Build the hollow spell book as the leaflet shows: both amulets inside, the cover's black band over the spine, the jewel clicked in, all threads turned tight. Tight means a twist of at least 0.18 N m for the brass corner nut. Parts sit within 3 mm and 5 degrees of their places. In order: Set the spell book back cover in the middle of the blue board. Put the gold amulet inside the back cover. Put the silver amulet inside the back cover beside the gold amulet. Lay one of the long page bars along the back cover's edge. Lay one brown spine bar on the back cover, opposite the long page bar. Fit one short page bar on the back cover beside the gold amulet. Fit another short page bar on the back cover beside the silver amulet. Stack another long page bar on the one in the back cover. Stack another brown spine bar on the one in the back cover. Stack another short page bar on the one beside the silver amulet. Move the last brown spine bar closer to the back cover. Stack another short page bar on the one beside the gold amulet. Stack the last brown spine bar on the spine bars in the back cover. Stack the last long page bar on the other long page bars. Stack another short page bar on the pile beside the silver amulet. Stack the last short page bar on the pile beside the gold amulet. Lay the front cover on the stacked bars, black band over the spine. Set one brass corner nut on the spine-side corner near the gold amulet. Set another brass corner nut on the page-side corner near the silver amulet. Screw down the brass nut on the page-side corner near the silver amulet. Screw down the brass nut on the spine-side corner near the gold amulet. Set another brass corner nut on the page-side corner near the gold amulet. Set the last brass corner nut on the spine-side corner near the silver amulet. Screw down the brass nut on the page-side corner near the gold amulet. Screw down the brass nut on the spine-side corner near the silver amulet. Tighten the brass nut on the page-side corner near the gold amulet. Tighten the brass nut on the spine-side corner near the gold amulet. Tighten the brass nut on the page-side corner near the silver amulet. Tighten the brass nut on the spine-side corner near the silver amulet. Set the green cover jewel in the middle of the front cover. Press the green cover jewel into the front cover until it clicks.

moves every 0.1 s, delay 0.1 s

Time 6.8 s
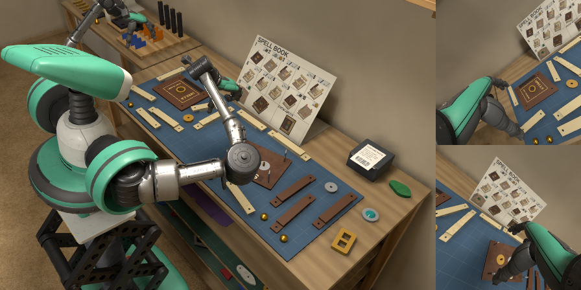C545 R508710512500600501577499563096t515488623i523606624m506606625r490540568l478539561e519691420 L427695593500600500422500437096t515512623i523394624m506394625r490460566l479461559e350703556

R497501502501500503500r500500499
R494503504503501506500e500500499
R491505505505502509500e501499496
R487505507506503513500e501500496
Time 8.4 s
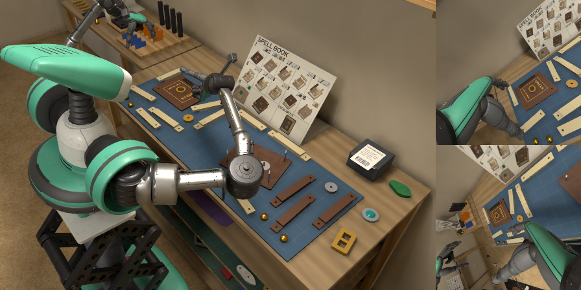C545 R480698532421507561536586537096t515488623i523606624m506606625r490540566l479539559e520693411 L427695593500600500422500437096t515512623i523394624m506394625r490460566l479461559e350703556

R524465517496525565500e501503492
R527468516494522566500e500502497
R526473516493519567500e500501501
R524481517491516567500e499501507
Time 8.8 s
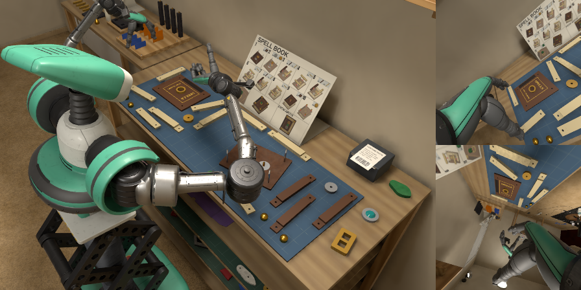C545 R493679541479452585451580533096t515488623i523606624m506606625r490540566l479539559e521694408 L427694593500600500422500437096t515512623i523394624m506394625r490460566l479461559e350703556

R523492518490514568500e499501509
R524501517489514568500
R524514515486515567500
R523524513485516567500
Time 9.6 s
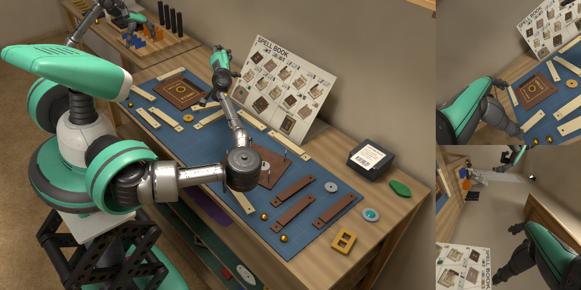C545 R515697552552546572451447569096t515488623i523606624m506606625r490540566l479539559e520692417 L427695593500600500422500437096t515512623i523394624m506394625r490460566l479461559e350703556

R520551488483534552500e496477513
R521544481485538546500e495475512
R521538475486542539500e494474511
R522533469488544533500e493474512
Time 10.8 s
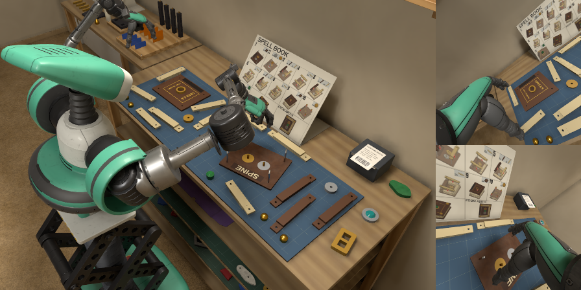C545 R536731511496600507599505486096t515488623i523606624m506606625r490540566l479539559e512665427 L427695593500600500422500437096t515512623i523394624m506394625r490460566l479461559e350704556

R505491471496528500500e493488504
R503491475496524499500e494490503
R502492479496520499500e494491503
R502492484497516498500e495493503
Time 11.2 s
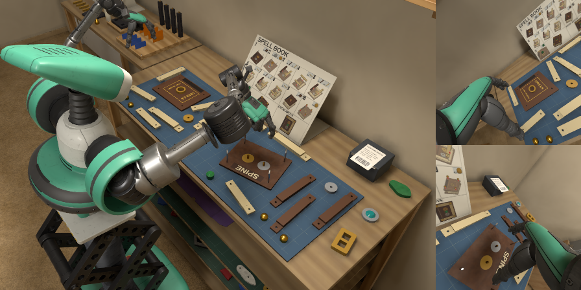C545 R538728499498600503585503448096t515488623i523606624m506606625r490540566l479539559e509659428 L427695592500600500422500437096t515512623i523394624m506394625r490460566l479461559e350704556

R501494488498512498500e497496502
R501495492498508499500e498497501
R500498496499504500500e499499501
Re499499501
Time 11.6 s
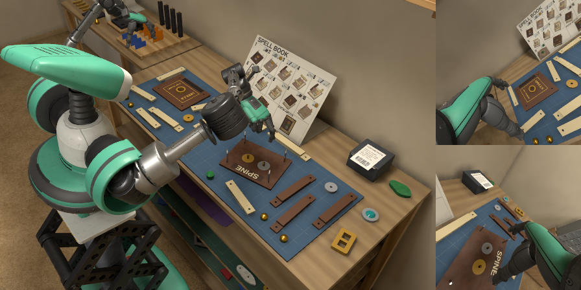C545 R538726495500600500576500435096t515488623i523606624m506606625r490540566l479539559e508657429 L427695593500600500422500437096t515512623i523394624m506394625r490460566l479461559e350703556

R500500500
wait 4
R500499499
hold
hold
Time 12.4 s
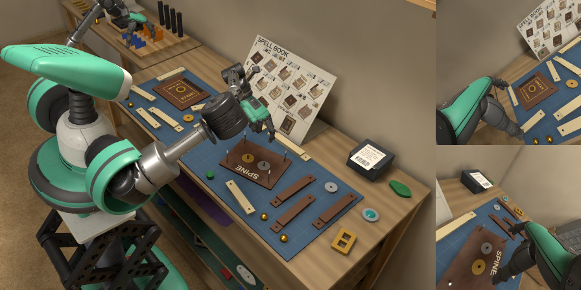C545 R538726494500600500576500435096t515488623i523606624m506606625r490540566l479539559e508656429 L427695593500600500422500437096t515512623i523394624m506394625r490460566l479461559e350703556

hold
R500507499t500504501i500493501m500496500
R500517499t500505501m500495500
R501532500m500495500
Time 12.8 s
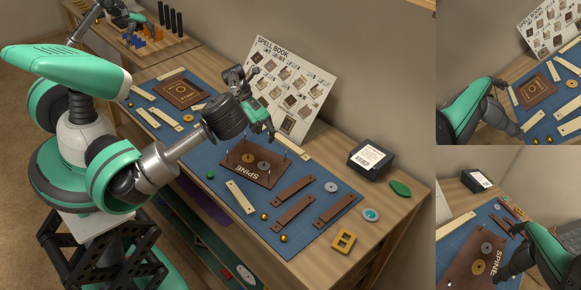C545 R538728494500600500576500435096t515490624i523601625m506604625r490540566l479539559e508657429 L427695593500600500422500437096t515512623i523394624m506394625r490460566l479461559e350703556

R501542501t500503501m501500500
R500544500t500507501i500497500m500498500r500500499e508525507
R500538500t500509502i500496501m500497501r500500498l500500499e508525505
R500527499t500504501i500500501m500498501
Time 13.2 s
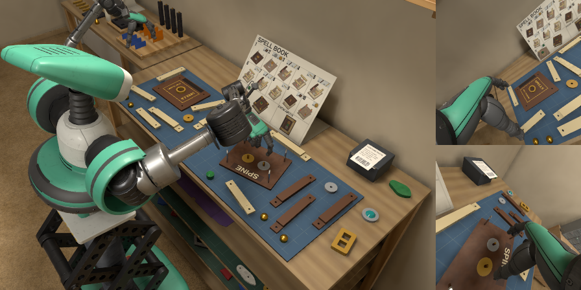C545 R539745494500600500576500435087t515497625i523597625m506601625r490540566l479539559e511665432 L427695593500600500422500437096t515512623i523394624m506394625r490460566l479461559e350704556

R500515500t500494499i501506500m500503500r500501500l501500500
R500508499t500488497i501509498m500507499r500500501l500500501
Ri500507498l500500501
Rr500500501
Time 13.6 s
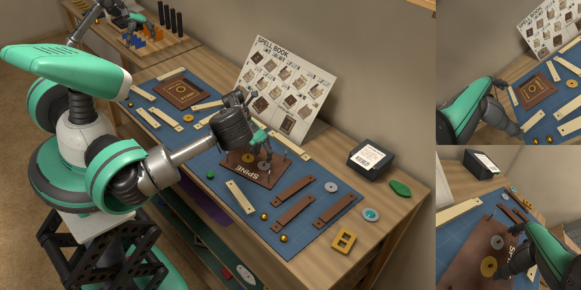C545 R539751494500600500576500435094t515494625i524602625m506603626r490540565l479539559e512670433 L427695592500600500422500437096t515512623i523394624m506394625r490460566l479461559e350703556

Rt500505501i500495501m500497500
Ri500493501m500495500
Rt500506501m500495500
Ri500499500m500499500
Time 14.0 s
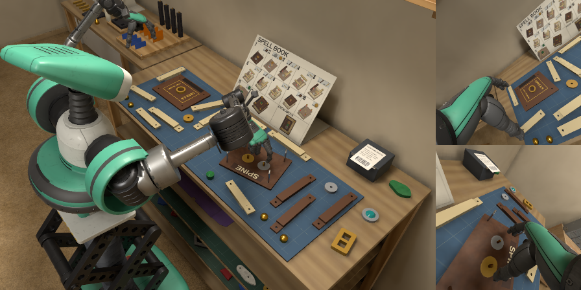C545 R539751494500600500576500435094t515493624i524600625m506603625r490540566l478539559e512670433 L427695593500600500422500437096t515512623i523394624m506394625r490460566l479461559e350703556

Rt500507501i500498501m500497501r500500499l501500499
Rt499500500i500499500m500497500r499500500l501500500
Rt500499500r499500500
Ri500501500r500500501
Ri500501500
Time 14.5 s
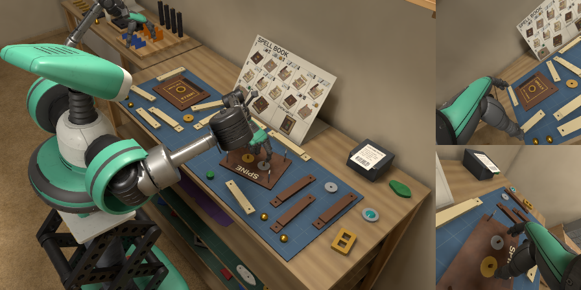C545 R539751494500600500576500435087t515496625i524597625m506598625r489540566l479539559e512670432 L427695593500600500422500437096t515512623i523394624m506394625r490460566l479461559e350703556

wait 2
R499503501
R499508502500499500500
R500513502
R500516501
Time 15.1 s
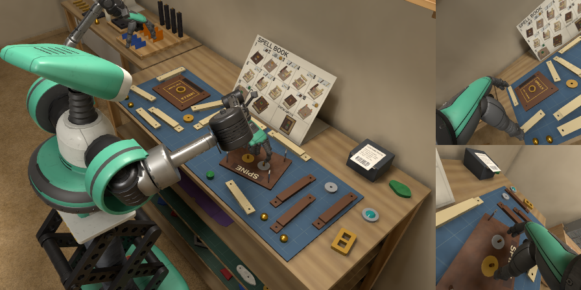C545 R539752495500600500576500435088t515495625i524598626m506598625r490540566l479539559e512671433 L427695593500600500422500437096t515512623i523394624m506394625r490460566l479461559e350703556

R500517500e504516500
R500516500t500502500i500498500m500497500
R500513499t500508500i500492500m500491500
R500508500t500511500i500489500m500488500
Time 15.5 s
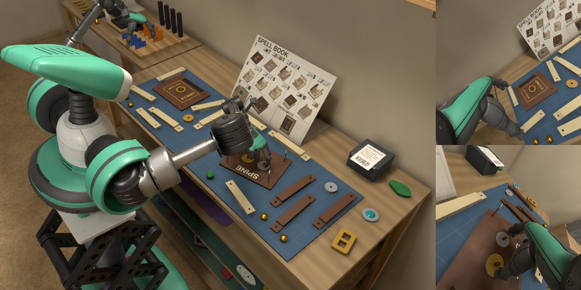C545 R539759495500600500576500435088t515495625i524598626m506598625r490540566l479539559e513677434 L427695593500600500422500437096t515512623i523394624m506394625r490460566l479461559e350704556

Rt500511500i500490500m500494500
Rt500499500i500502500m500495500
Rt500502500i500499500m500499500r500500499
Rt500507500i500496500m500498500r500500497l500500498
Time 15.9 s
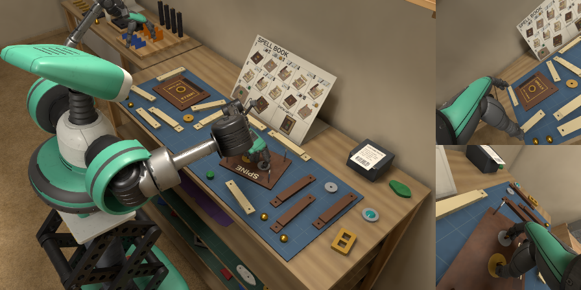C545 R539762495500600500576500435072t515502625i524592626m506587625r490540566l479539559e513678434 L427695593500600500422500437096t515512623i523394624m506394625r490460566l479461559e350704556

R500500500t500512500i500493500m500496499l500500497
Rr500500497
Rt501512500i499491500m500495500r500500497l501501497
Rt501512500i499490500r500500497
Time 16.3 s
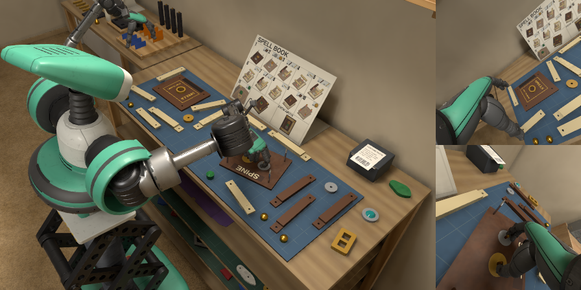C545 R539762495500600500576500435067t515505624i524591625m506583624r490540563l479539557e513678434 L427695593500600500422500437096t515512623i523394624m506394625r490460566l479461559e350704556

Rr500500497l501501498
Rm500499500r500500497l500500498
hold
Rr500501497l500500498
hold
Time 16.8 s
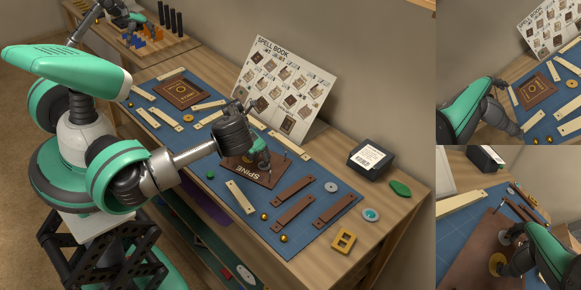C545 R539762495500600500576500435065t514506624i524591625m506580625r490540559l479540553e513678434 L427695593500600500422500437096t515512623i523394624m506394625r490460566l479461559e350704556

hold
R500494500t502512500r500501499l500501499
R500487500
R499475501500498500500
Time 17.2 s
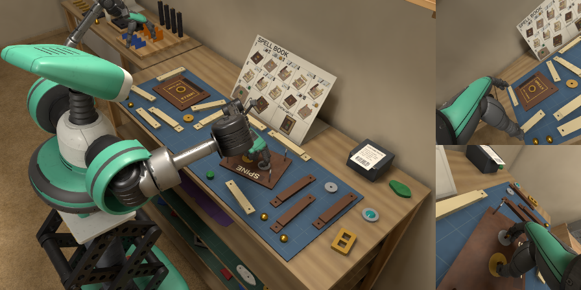C545 R539761495500600500576500435065t515506624i524591625m506580625r490541557l479541552e513678434 L427695593500600500422500437096t515512623i523394624m506394625r490460566l479461559e350704556

R496467504500495500500r499501499l500501499
R488473511500486500500
R482485518500477500500e497487498
R479494520500472500500e497490500
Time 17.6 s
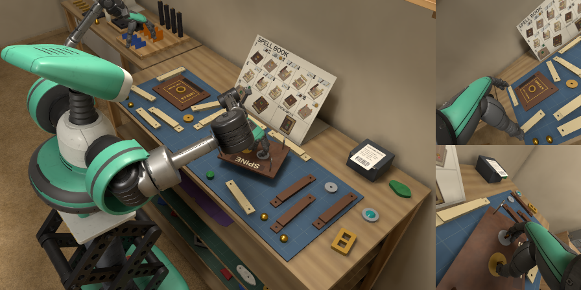C545 R536751497500600500582500443065t515506625i524592625m506580625r490542556l478542551e513672432 L427694592500600500422500437096t515512623i523394624m506394625r490460566l479461559e350704556

R479498521500472500500e497491500
R479500521500472500500e498495501
R479499521501472500500e498494500
R478499520501472501500
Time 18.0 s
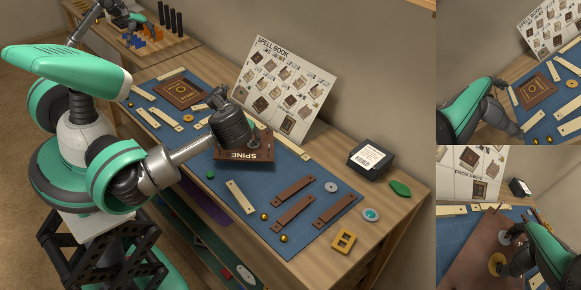C545 R527749507500600499599500487065t515506625i524592625m506580625r490542556l478542551e512669432 L427695593500600500422500437096t515512623i523394624m506394625r490460566l479461559e350704556

R479499520501472501500
R479499521501472500500
R479499521500473500500
R480500519500475501500e499500502
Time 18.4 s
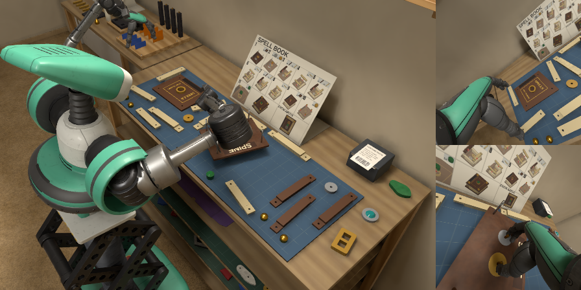C545 R519749515500600500597500523065t515506625i524592625m506580625r490542556l478542551e511668432 L427695593500600500422500437096t515512623i523394624m506394625r490460566l479461559e350703556

R483503516501478501500e500500500
R489511510501485500500e500504503
R495519505501493500500
R499524501
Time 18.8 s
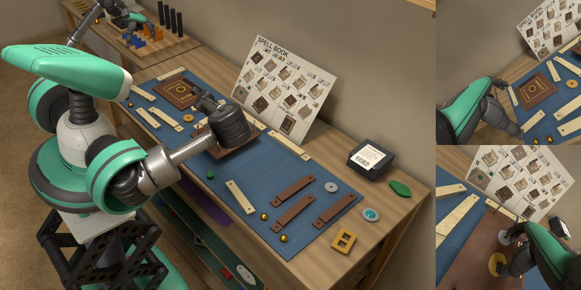C545 R511753523500600500585500553065t515506625i524592625m506580625r490542556l478542551e511668433 L427695593500600500422500437096t515512623i523394624m506394625r490460566l479461559e350704556

R500522500t502508500i499492501r500501500
R500516500500500500500t501503500i500497500
R500509500t500499500i500501500m500501500r500499500
Rt499499500i500501500m500502500r500499500
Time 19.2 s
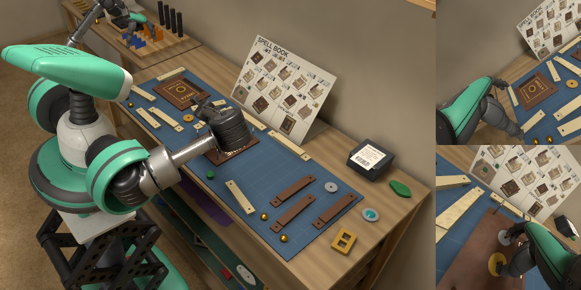C545 R512762523500600500584500554066t516505624i524592625m506580625r490543556l478542551e512674436 L427695593500600500422500437096t515512623i523394624m506394625r490460566l479461559e350704556

R500500499t500498500i500502500m500503500
Rt500498500i500502500m500503500
Rt500495500i500505500m500507500r500500501l500499501
Rt500494500i500506500m500514500r500498503l501497503
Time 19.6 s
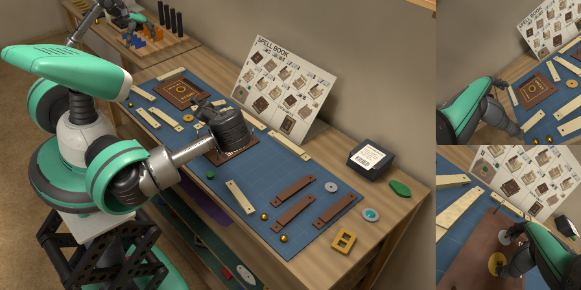C545 R512762523500600500584500554070t515503624i524594625m506583625r490542556l478542551e512674436 L427695593500600500422500437096t515512623i523394624m506394625r490460566l479461559e350704556

Ri500502500r500499506l500499504
Ri499498500r500499504l500499503
Rm500502500r500500503l501500505
Rr500500502l501499504
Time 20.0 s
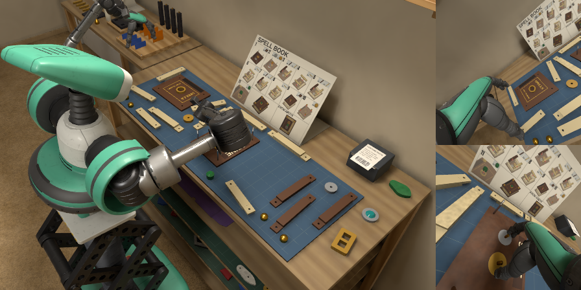C545 R512762523500600500584500554085t515497624i524598625m506596625r490540561l478540554e512674436 L427695593500600500422500437096t515512623i523394624m506394625r490460566l479461559e350704556

Rr500500502l501500504
R500498500r500500502l500500502 L501500499t500497501i500506501m500503500
R499492500r500500502 L504504497t500492501i500511501m500508500
R499483500t500503500i500496500m500497500r500500503 L508510493500501500500t500488501i501514501m500512500
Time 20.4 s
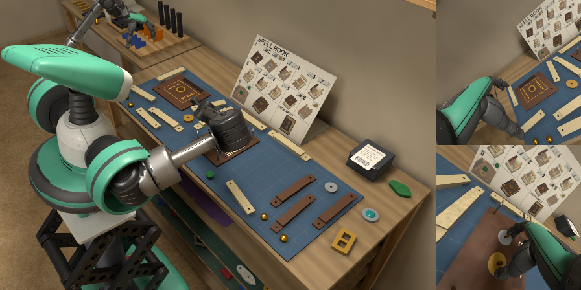C545 R512761523500600500584500554085t515497624i523597625m506596625r490540564l479539559e512674436 L428695592500600500422500437096t515511623i523399625m506396625r490460566l479461559e350704556

R500468499t500508500i500490500m500491500r500500502e499482491 L516520487500502500500t500488500i501512500m500512500
R503456498t500512500i500487500m500488500e498475487 L524530482500503500500t500489500i500511500m500512500
R514454491t500511500i500487500m500488500 L530536478500504500500t500488500i500511500m500512500
R528462482500499500500t500510500i500494500m500495500 L532539475500504500500t500493500i500505500m500511500
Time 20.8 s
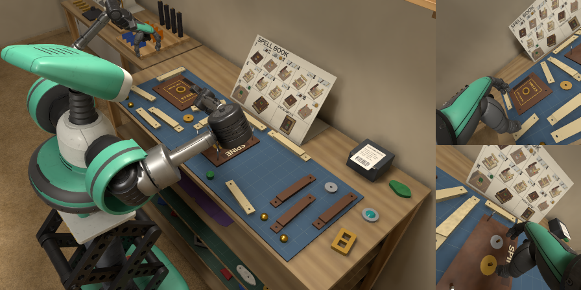C545 R512747522500600500584500554064t515507625i523585625m506586625r490540566l478539559e511667432 L435705586500600500420500439068t515496624i524415626m506411625r490460566l479461559e351708556

R541478474500498500500t500503500i500496500m500495500 L534541474500503500500t500495500i500504500m500505500
R549492470500498500500t500503500e510500461 L534541474500503499500t500496500m500504500
R552500467500498501500i500498500m500498500e509505462 L534541475500504499500t500499500i500501500m500501500
R552500467500498500500t500507500i500496500m500497500r500500498l500500498e507506462 L533541475500504500500t500495500i500503500m500503500r500500499
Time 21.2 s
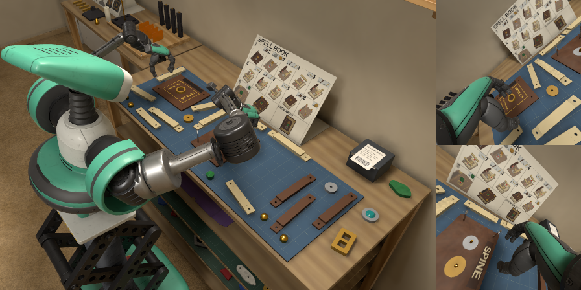C545 R531739511500600500583500556052t515513625i523580625m506580625r490540566l478539559e515664417 L450723576500600500417500444054t515488624i524420626m506419625r490460566l479461559e356716555

R552500468500498500500t500501500i501500500m500499500r500501500l501500500 L533540475500504500500t500498500i500501500m500501500r500501500
R551499468500498500500i500501500r500500501e506518465 L533540475500504499500t500497500i500502500m500502500r500500499
R552500467500498500500r500500501l500500501 L532540476500504499500t499500500i500499500m501500500r500500501
R552501467 L529539478500503500500
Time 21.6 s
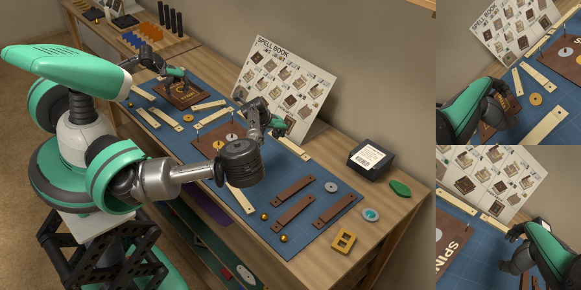C545 R553739496499600500581500559049t515515625i524579625m506579625r490540566l479539559e518669401 L464740565500600500414500449049t515486624i524422626m506421625r490460566l479461559e364725553

R552500468500498499500 L521536484500502500500m500499500
R552500468500498499500e500509485 L512531491
R551499468501498499500e501509490 L505523496500501499500
R551499468500498499500e501508494 L501514498t501500500
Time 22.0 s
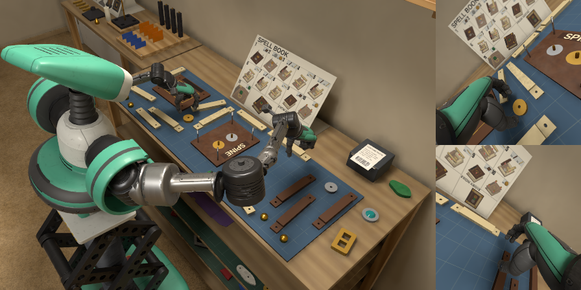C545 R575739482500600500580500561050t515514625i523579625m506579625r490540566l478539559e518675392 L472755559500600500413500451050t514486624i524421626m506421625r490460567l479461559e370732549

R552500467500498499500e501510499 L500507499
R551502468
R543515473500498499500
R532530480
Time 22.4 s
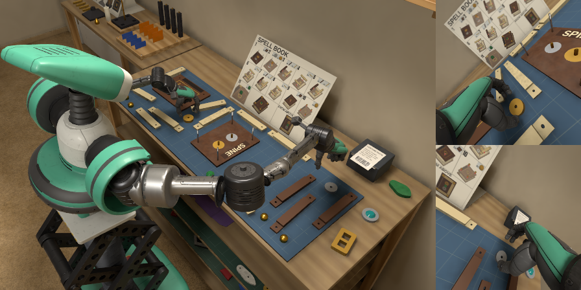C545 R594739470500600501578500562050t515514625i523579625m506579625r490540566l478539559e519679392 L472758559501600500413500451050t515486624i524421626m506421625r490460567l479461559e369734548

R518537489
R507536496
R501527499
R499516500 L499499500
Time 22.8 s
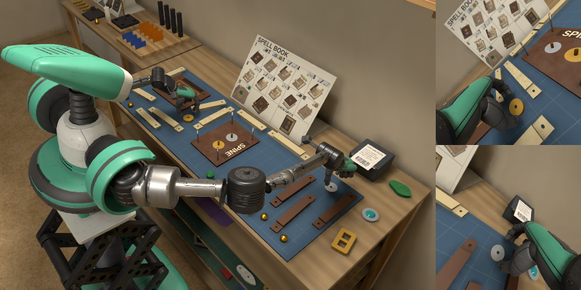C545 R604755464500600500577500564050t515514625i523579625m506579625r490540566l478539559e520688396 L472758559501600500413500451050t515486624i524421626m506421625r490460567l479461559e369734548

R499507501
hold
hold
hold
hold
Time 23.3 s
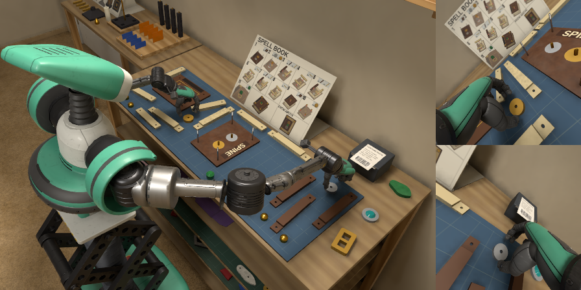C545 R604758464501600500577499563050t515514625i523579625m506579625r490540566l478539559e521690397 L472758559501600500413500451050t515486624i524421626m506421625r490460567l479461559e369734548

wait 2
R500503499 L500504501501500501500
R500507499 L500508501
R500512500e501503505 L501513501
R500514500t500503500i500498500m500498500e501503506 L500515500t500497500i500503500m500503500
R501511500t500505500i500495500m500495500 L500513500t500495500i500505500m500505500
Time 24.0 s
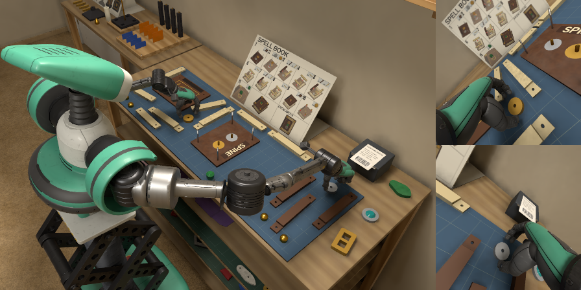C545 R603761464500600500577500564050t515514625i523579625m506579625r490540566l478539559e521691398 L472761559500600500413500451050t515486624i524421626m506421625r490460567l479461559e369734547

R500507500t500505500 L500508500i500505500m500505500
Rt500505500i500496500m500495500 L500504500t500496500i500506500m500505500
Rt500505500i500496500m500496500 Lt500496500i500505500m500505500
Rt500501500i501500500m501500500 Lt500496500
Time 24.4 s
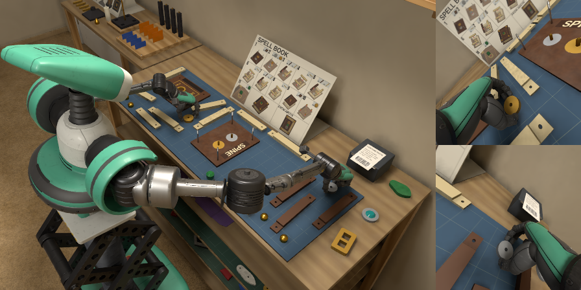C545 R604764464501600500577499564041t515519625i523575625m506574625r490540566l478539559e521692399 L473765559500600500413500451041t515482624i524426626m506426625r490460567l479461559e368735546

R500500500t500505499i500499500m500499500r500500499 Lt500497499i500502499m500501499r500500499
Rt500509498i500497500m500497499r500500497l501500497 Lt500492499i499503499m500502499r500500497l500500499
Rt500511497i499495499m499495498 Lt501488498i499505499m500504499l501500497
Rt501509498r500500497 Lr500500497
